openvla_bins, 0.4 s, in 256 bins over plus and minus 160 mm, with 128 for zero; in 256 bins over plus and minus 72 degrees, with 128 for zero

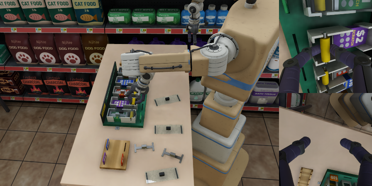R 316 -300 1466, 6 69 72, 15 71 -69, 54, tips 0 -36 146, 0 35 146. L -32 46 1323, -32 62 72, -94 -30 -16, 11, tips 0 14 145, 0 -14 146. Base. Camera 1051, -6 -69 -72

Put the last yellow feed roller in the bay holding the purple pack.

128 128 128 128 128 128 109 128 128 128 128 128 128 128 134 134 128 128 128 0 128 128 128 128 128 128 128 128 128
